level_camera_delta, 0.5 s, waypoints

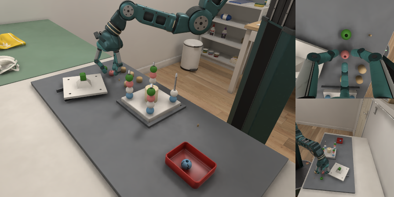R -132 385 777, 0 100 0, 97 0 25, 37, tips 0 -26 152, 24 14 152, -23 14 152. Base. Camera 429, 3 56 83, 100 -5 0

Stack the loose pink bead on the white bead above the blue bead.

R500511500500500500482t500509500i493496500m509495500 B500500500
